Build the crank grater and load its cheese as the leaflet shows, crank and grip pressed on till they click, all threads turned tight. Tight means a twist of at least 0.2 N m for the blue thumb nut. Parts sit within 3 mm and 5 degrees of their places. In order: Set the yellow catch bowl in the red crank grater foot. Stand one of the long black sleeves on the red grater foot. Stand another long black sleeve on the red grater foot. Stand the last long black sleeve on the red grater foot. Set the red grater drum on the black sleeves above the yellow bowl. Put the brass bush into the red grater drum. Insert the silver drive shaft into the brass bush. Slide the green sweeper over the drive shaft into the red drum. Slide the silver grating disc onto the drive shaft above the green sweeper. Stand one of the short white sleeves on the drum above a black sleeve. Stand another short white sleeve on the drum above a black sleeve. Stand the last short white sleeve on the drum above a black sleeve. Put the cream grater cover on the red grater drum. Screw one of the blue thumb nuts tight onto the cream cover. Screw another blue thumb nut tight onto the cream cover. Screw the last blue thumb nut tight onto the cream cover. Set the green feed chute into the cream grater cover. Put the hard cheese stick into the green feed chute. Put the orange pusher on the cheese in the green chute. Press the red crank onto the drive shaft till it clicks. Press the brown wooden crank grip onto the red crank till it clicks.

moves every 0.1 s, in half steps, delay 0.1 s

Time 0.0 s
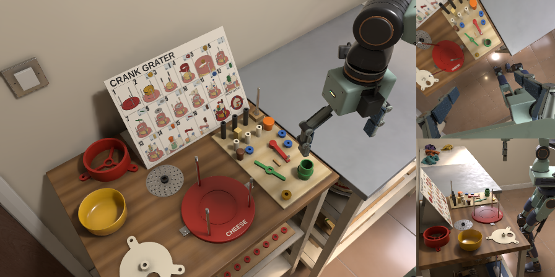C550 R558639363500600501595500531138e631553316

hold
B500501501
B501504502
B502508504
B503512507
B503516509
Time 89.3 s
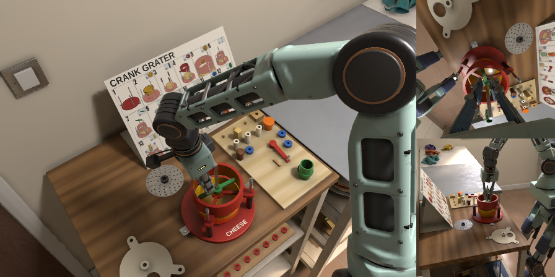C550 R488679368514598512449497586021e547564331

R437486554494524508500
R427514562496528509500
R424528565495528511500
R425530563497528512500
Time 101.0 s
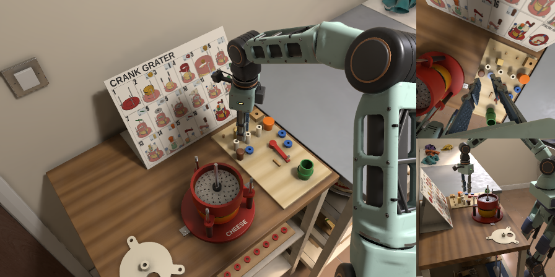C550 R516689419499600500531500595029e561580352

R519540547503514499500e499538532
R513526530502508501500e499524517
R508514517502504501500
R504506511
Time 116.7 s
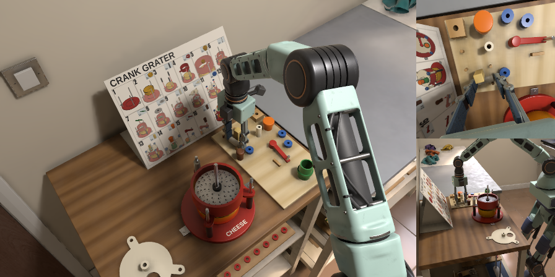C550 R510709427500600501569501428050e540591359

hold
R500500500500500500487
hold
hold
hold
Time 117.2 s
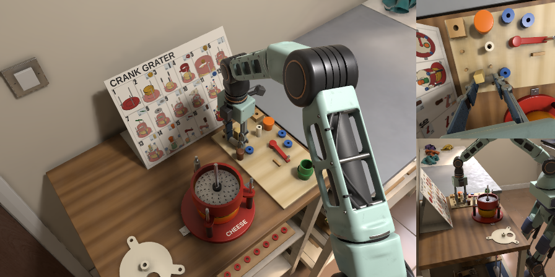C550 R510710427500600501569501428042e540591359

hold
R500500500500500500494
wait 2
R500464500
R501428498500502500500
R509410489500504500500
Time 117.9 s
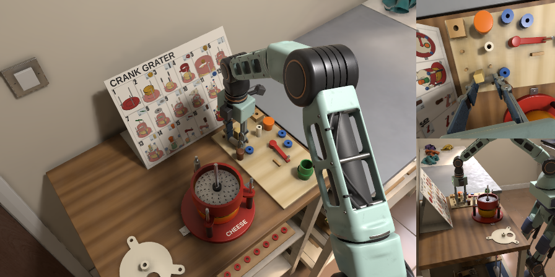C550 R510707427500600501569501428041e540590358

R518420478500508500500
R529452464500518500500
R538490453498530499500
R543516447498536499500e519468471
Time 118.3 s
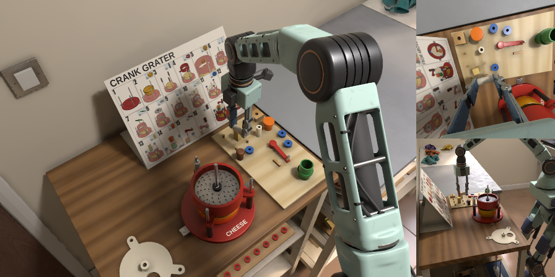C550 R514691422500600502564502423041e543579350

R548526440498538499500e519470471
R552530435498538499500
R552530435500538500500
R552530435500536500500
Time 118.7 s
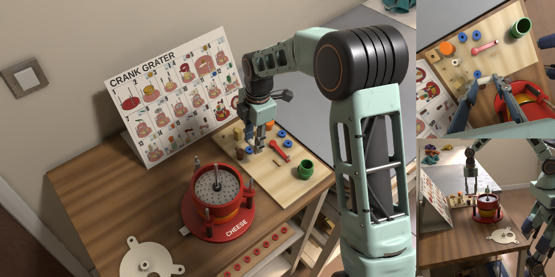C550 R524696410500600501540501408041e546572343

R552530435498536499500
R549530438498536499500
R544526443498534499500
R534520456498524499500
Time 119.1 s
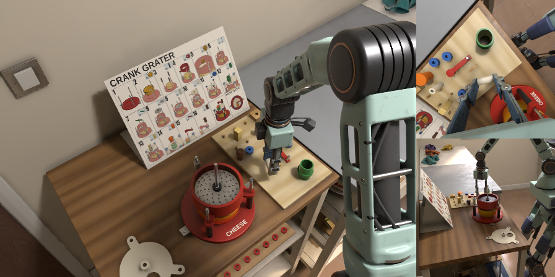C550 R535703396500600501513501401041e548568337

R524514471500516500500
R513508484500510500500
R508504491498506499500
hold
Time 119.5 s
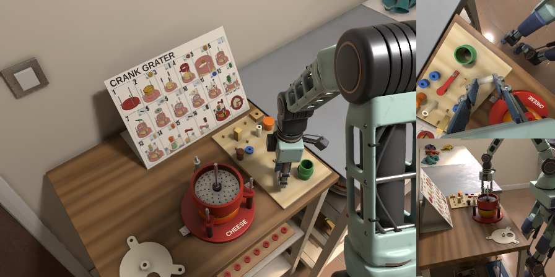C550 R541706389500600501499501400041e549566335

R500500500500500500500
hold
hold
R500510500
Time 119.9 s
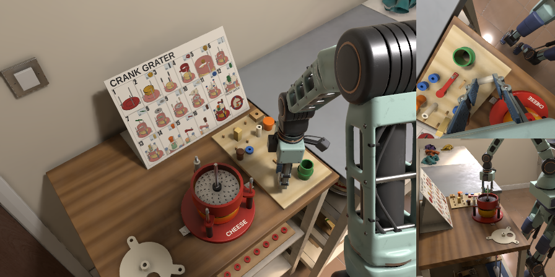C550 R541706388500600501498501400041e549566335

R500520500
R500520500
R500512500500500500512
R500504500
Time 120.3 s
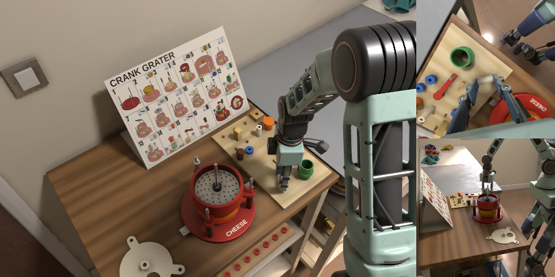C550 R541709388500600500498500400041e549568337

hold
hold
hold
hold
R499476506499498502475
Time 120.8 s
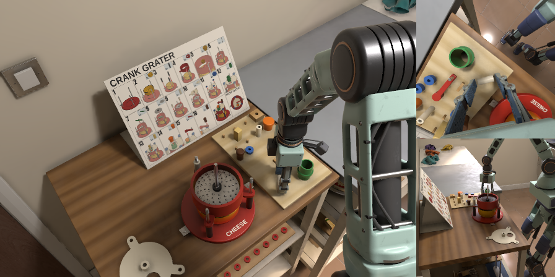C550 R541710388500600500498500400054e549568338

R499454513498494504500
R500462511494484508500
R499484506488474512500
R499496506485468513500
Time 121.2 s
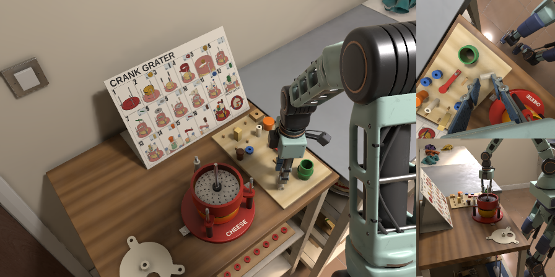C550 R541703390497600499504499400028e552566335

R499498506487468514500
R498498504487468514500e534520528
R500498504487468514500
R499498506487468514500
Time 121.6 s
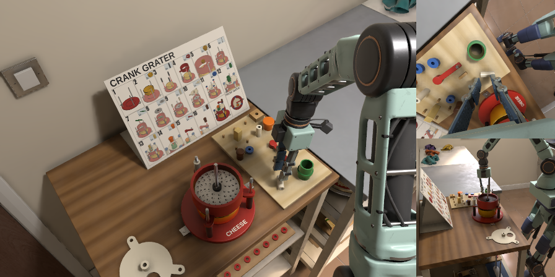C550 R541702391489598487528490405029e558570341

R499498506488468512500
R499500506488468512500
R499500506487468514500
R501500507485470513500
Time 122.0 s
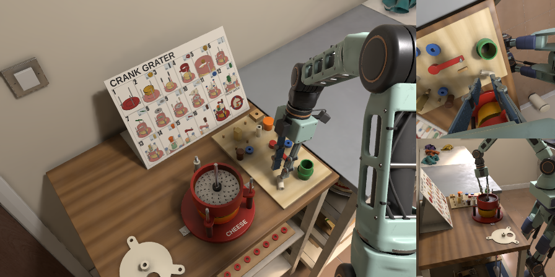C550 R541702393485596476549486414029e563575347

R500500509487470514500
R499500508488468512500
R501500507488468512500
R501500507487470514500
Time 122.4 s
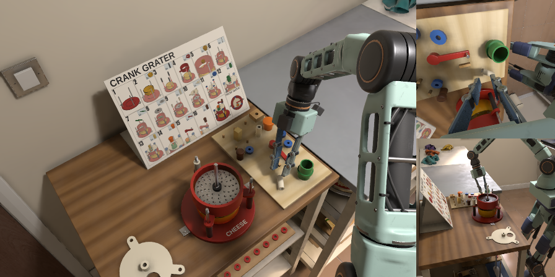C550 R541702394483590461571484432029e566583354

R501500507487470514500
R499500506487468514500
R499502506486468511500e504548530
R501502507486468511500
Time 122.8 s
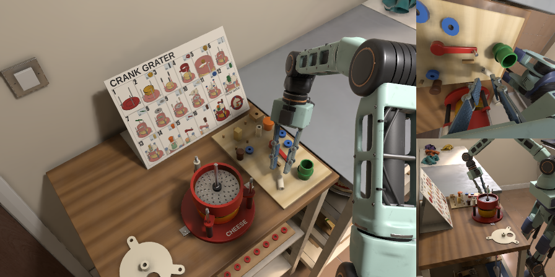C550 R542702396485584449587487452029e567592361

R501500507488470512500
R498500504487468514500
R500500504487468514500
R500502504488470512500
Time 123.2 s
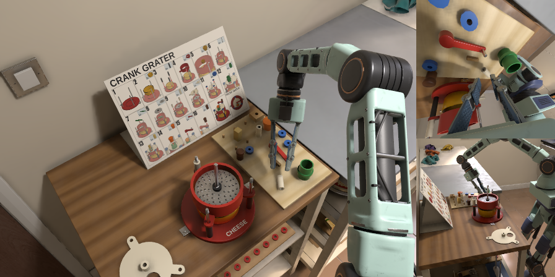C550 R542702397491578438597492475029e566602367

R500502504489474510500
R499502506492480508500
R500506509496488505500
R501508507
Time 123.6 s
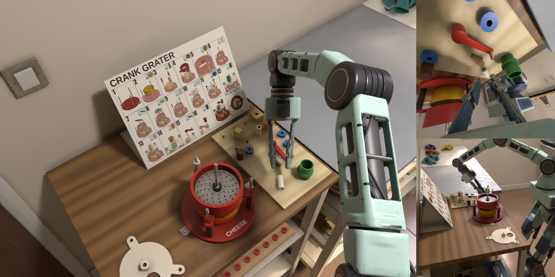C550 R542702398497572431600499495029e563611371

R502508505
R501506503
hold
hold
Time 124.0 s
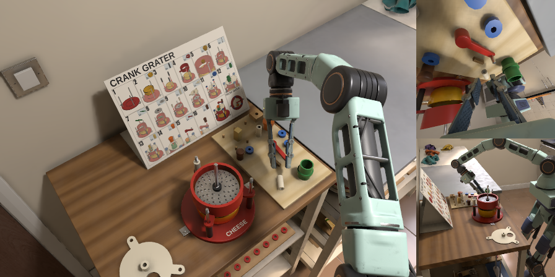C550 R542704399498571430600500497029e562614373

hold
R499516482
R499532467
R499532467
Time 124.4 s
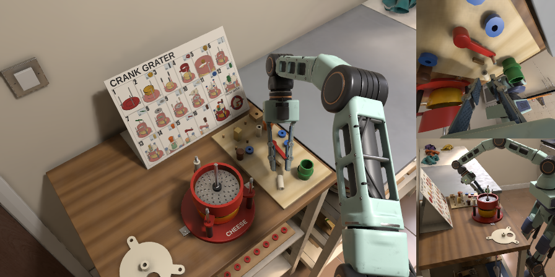C550 R542706397498571430600500497029e563613372

R500522480
R499516487
R500510491
hold
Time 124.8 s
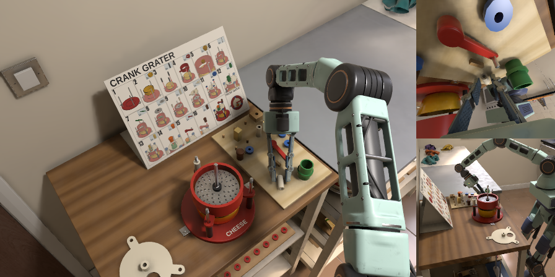C550 R542711393498571430600500497029e564612372

hold
R500500500500500500483
hold
hold
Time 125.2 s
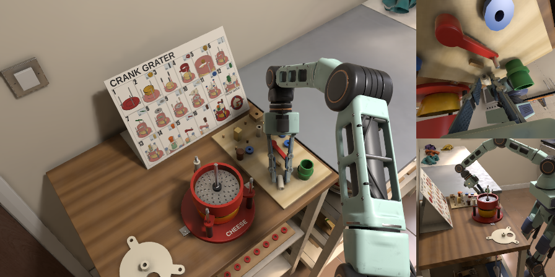C550 R542711392498571430600500497026e564612372

hold
hold
hold
R500464500
R500424500
